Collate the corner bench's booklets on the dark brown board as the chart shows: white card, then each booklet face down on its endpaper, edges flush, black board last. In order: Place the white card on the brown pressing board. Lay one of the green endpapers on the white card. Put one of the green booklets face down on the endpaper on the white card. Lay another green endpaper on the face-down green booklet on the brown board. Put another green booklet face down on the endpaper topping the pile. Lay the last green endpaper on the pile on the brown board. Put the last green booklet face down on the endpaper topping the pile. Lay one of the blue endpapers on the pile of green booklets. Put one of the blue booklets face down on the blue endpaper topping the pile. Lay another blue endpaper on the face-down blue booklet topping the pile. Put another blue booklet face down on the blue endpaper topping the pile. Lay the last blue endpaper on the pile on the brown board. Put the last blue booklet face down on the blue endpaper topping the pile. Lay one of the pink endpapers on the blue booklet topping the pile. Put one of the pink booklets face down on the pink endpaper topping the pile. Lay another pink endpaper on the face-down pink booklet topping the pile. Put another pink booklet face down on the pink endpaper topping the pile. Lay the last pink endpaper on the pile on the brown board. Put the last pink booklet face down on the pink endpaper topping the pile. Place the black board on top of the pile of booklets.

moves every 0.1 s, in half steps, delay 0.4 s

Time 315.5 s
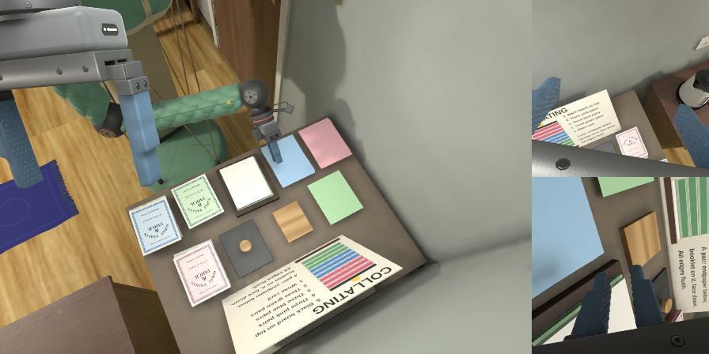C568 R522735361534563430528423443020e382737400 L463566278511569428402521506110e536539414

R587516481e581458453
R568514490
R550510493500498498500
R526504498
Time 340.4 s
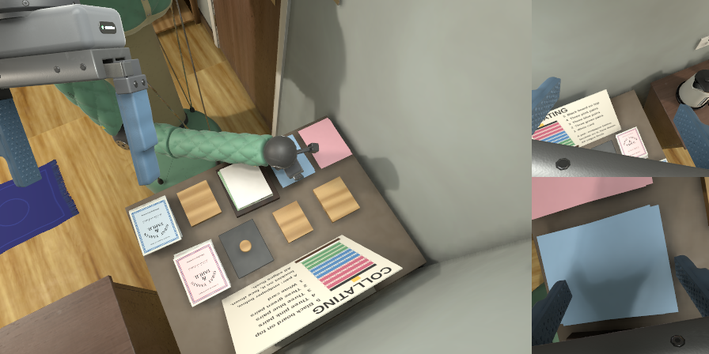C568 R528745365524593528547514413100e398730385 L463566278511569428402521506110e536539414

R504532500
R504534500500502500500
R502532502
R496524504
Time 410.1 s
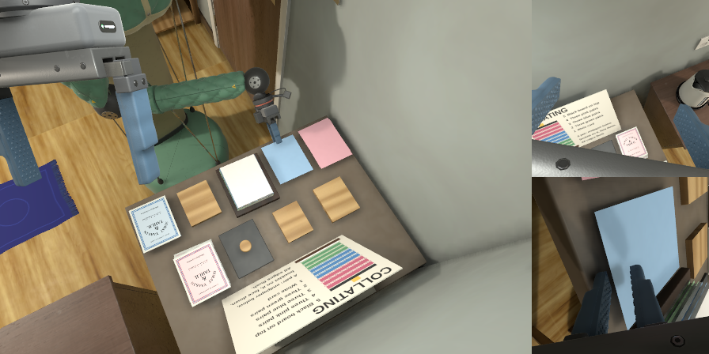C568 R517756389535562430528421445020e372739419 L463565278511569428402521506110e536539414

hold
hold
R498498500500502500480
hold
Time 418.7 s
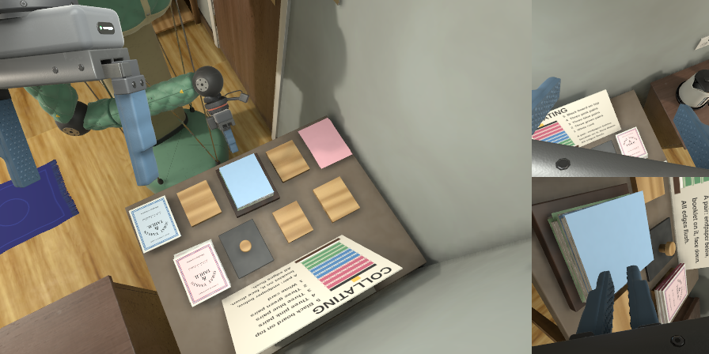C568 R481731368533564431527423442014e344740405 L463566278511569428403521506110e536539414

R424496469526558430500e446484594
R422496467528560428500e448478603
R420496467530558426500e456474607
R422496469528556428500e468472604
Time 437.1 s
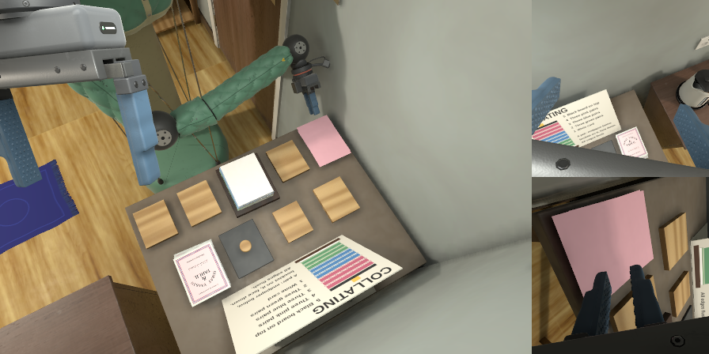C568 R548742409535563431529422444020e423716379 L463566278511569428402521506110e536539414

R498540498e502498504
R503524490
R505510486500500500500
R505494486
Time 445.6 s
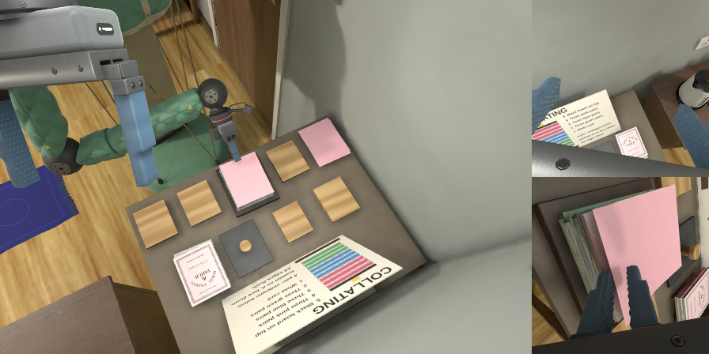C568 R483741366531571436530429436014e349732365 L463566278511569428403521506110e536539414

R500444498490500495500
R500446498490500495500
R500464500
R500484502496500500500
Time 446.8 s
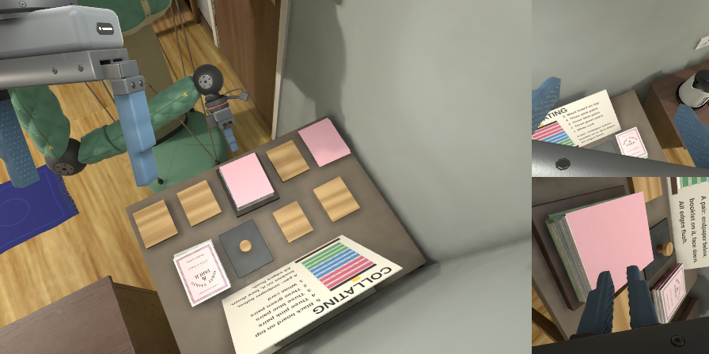C568 R481729368533564431527424441014e351732364 L463566278511569428403521506110e536539414

R471496416526558432500e457512555
R469494412528560428500e466512564
R470494410530560426500e476514574
R470496410530560426500e489514577
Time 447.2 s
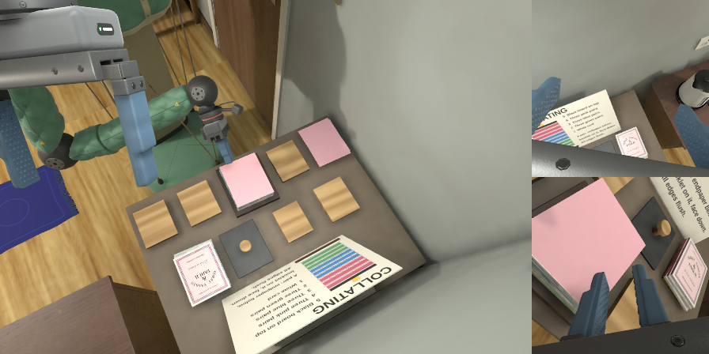C568 R477729354534563430479433429024e339735374 L463566278511569428403521506110e536539414

R471496416528556428500e503512576
R471500416528556430500e515512575
R471504414530556428500e529512580
R470510410531558424500e543510584
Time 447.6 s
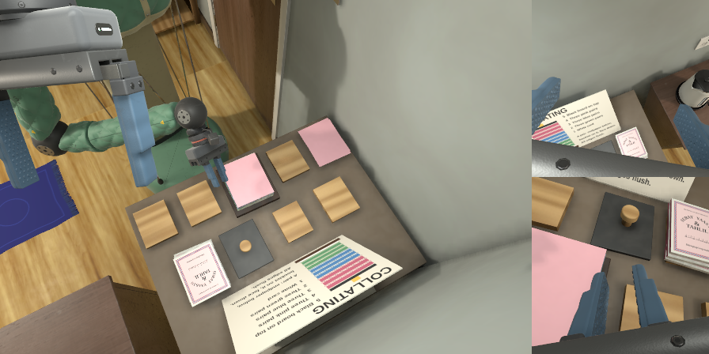C568 R472728337535561429430467437024e334737385 L463566277511569428403521506110e536539414

R470516406533560420500e559508585
R468522404533560420500e575506580
R470524410531556424500e586504569
R473522418530552428500e590500555
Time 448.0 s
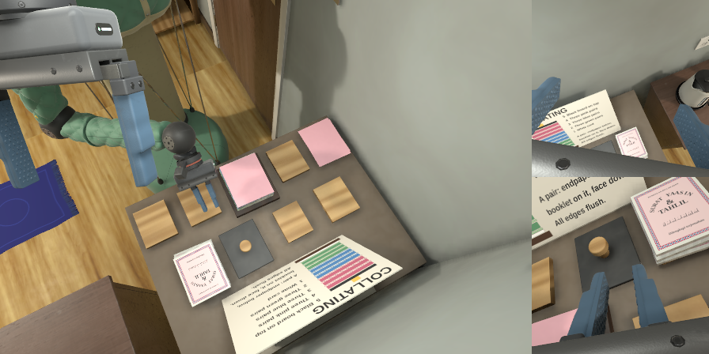C568 R466729319537558428407522471024e335739402 L463566277511569428403521506110e536539414

R475520425528546434500
R478516441523538447500
R483512457518528459500
R493506476509516477500
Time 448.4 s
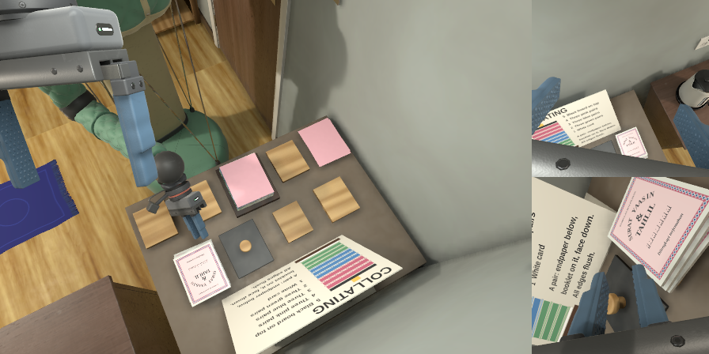C568 R459734296538555426437574523024e352740422 L463566277511569428403521506110e536539414

hold
hold
hold
hold
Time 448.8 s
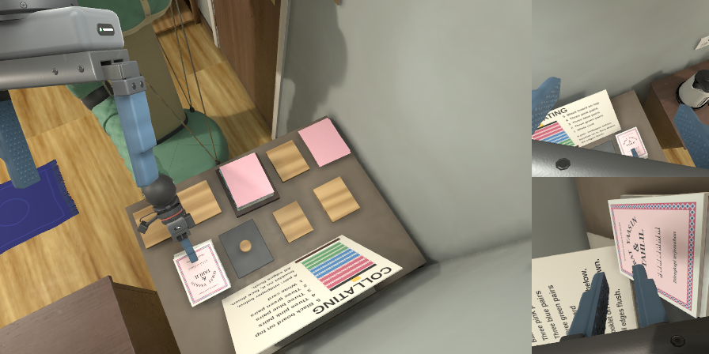C568 R455738285539553425474585547024e363739427 L463566278511569428402521506110e536539414

Re501502484
R500496500e486504473
Re474506464
Re467506460
Re465504458
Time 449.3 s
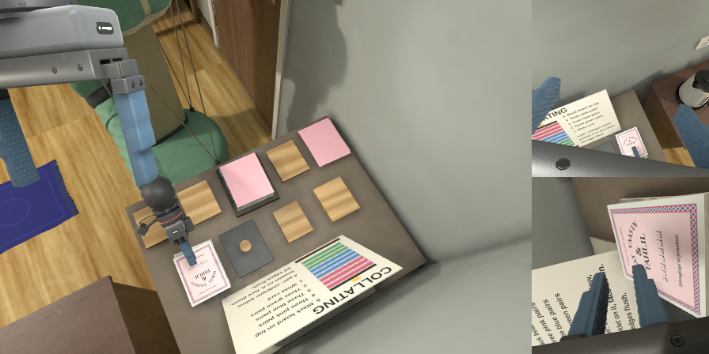C568 R455738284539553425476585547024e363739427 L463566278511569428403521506110e536539414

R502504500e474502464
R506520496498500498500e489502477
R509534491496500498500
R511536491496500498500
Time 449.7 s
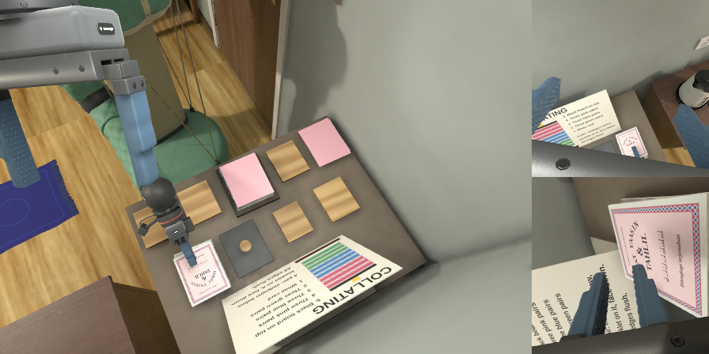C568 R455738284539553425476585547024e356740421 L463566278511569428403521506110e536539414

R510530495496500498500
R504520500
R496510506
R489502517
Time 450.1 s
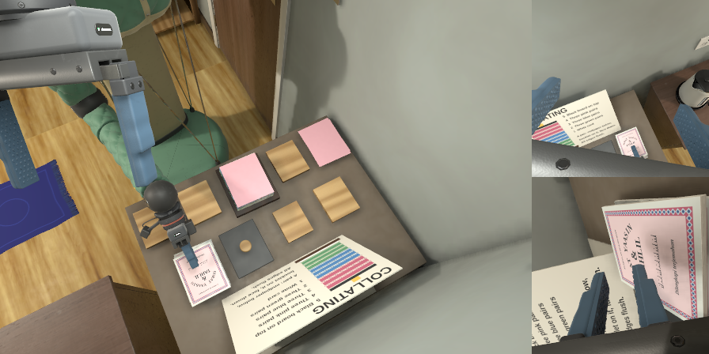C568 R457744282539551424476586546024e355741419 L463566277511569428403521506110e536539414

R486500527e489498513
R486500531e487498515
R487496525
R493490514
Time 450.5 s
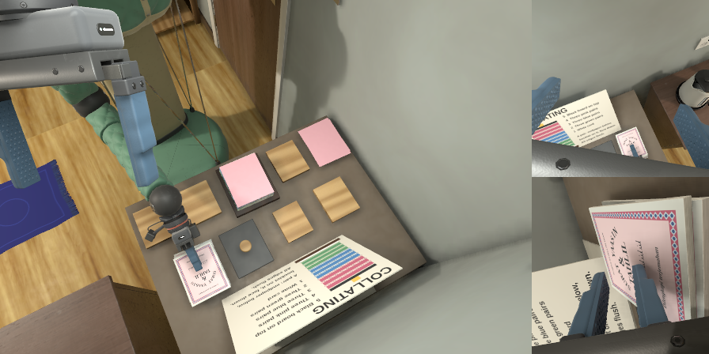C568 R458747282540550423477587544024e355741420 L463566278511569428403521506110e536539414

R493480516
R484470533
R475466554
R470466564e477494544
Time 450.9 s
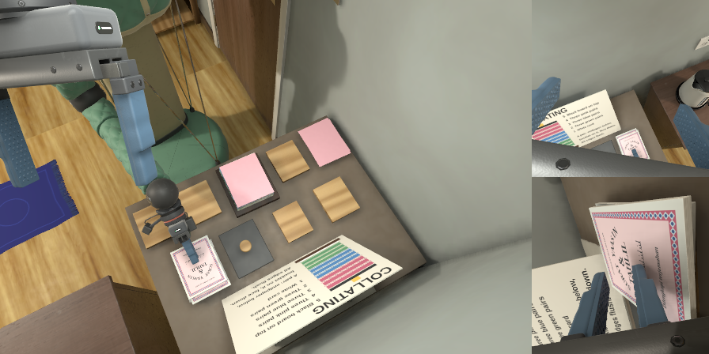C568 R455747287540550423477587544024e351740425 L463566278511569428403521506110e536539414

R475472554
R486486527
hold
hold
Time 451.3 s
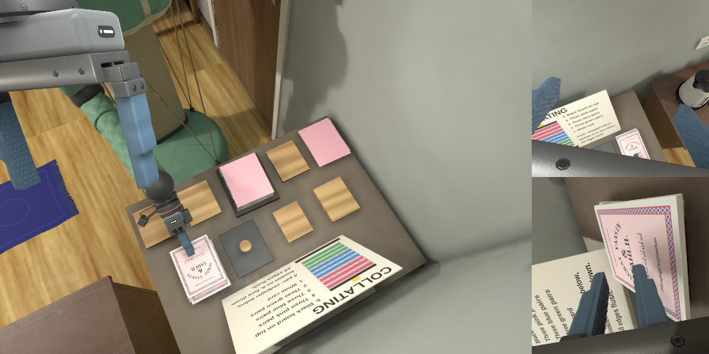C568 R451742295540550423477586545024e347739434 L463566277511569428403521506110e536539414

hold
R500496502
hold
R498494504
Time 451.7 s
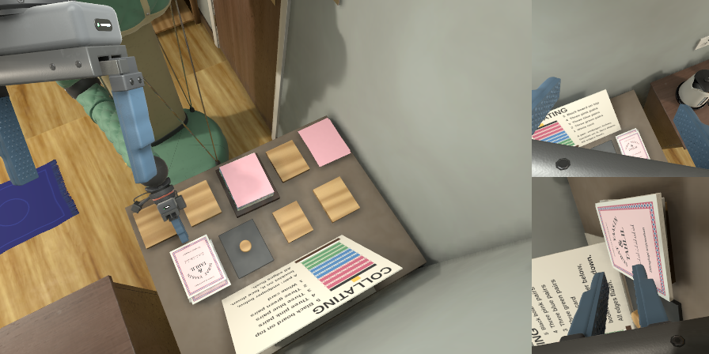C568 R448739300540550423477587544024e345738436 L463565278511569428403521506110e536539414

hold
hold
R500498502
hold
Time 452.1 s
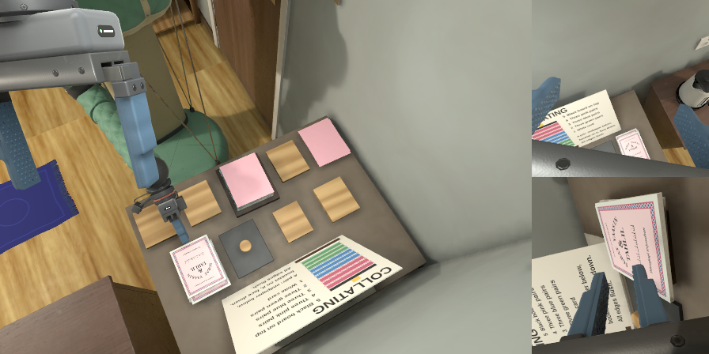C568 R448739300540550423477587545024e346738436 L463566277511569428403521506110e536539414

hold
R498510504498500498500
R494528506496500498500e479500489
R494540506496500498500e473500490
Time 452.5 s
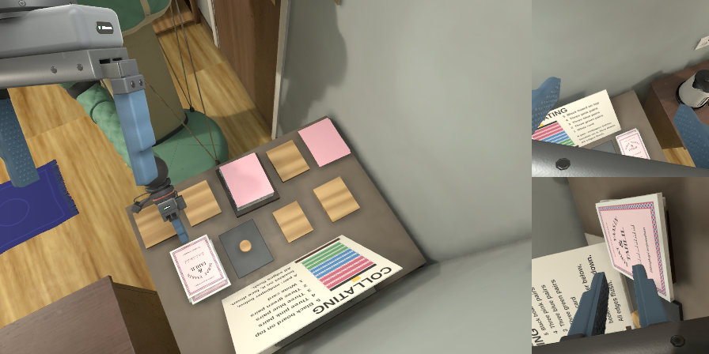C568 R448739300540550423477587545024e346738437 L463566278511569428403521506110e536539414

R494542504496498498500
R498538504
R498534502
R502524498
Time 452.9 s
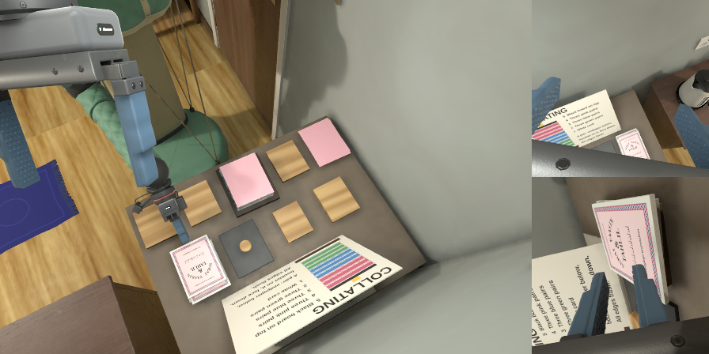C568 R448742300540549422478587544024e343738437 L463566278511569428402521506110e536539414

R504512496
R507500488
R509498483
R507496488
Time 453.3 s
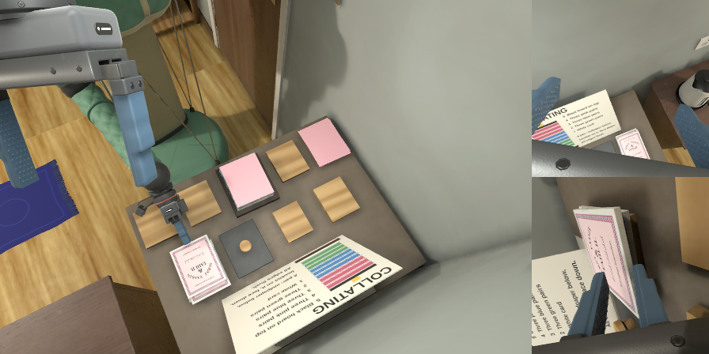C568 R447752301541547422478588542024e341738438 L463566277511569428403521506110e536539414

R502498496
Re503502490
hold
R500494502
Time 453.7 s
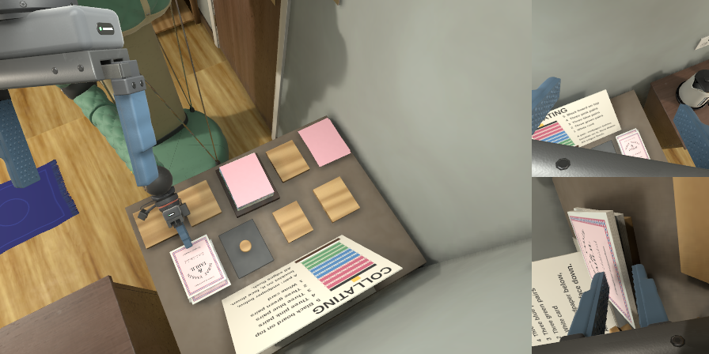C568 R449753298541547422478588542024e343738435 L463566278511569428403521506110e536539414

R500482502492500496500
R502466500483500491500e509500511
R500460500479502489500e505500510
R500464500481500491476e500500502
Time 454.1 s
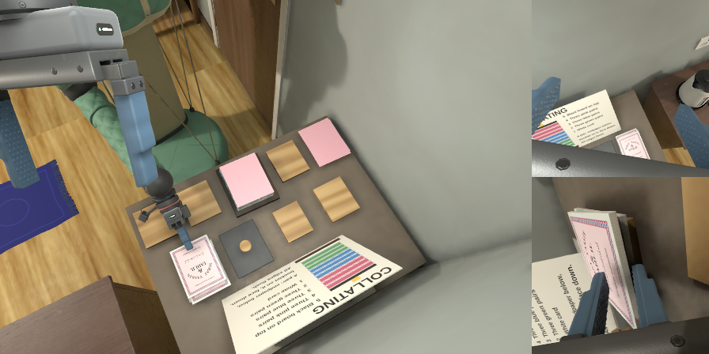C568 R449753297541547422478588542024e343738435 L463566278511569428403521506110e536539414

R502476500488500495500e502500496
Re506500494
R500496502
hold
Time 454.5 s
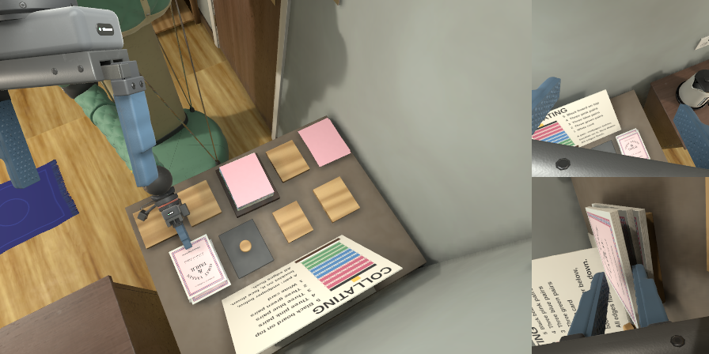C568 R449748297543538418483592534024e343738438 L463566278511569428403521506110e536539414

hold
R500496502
R502476506498498506500
R505450510493494512500
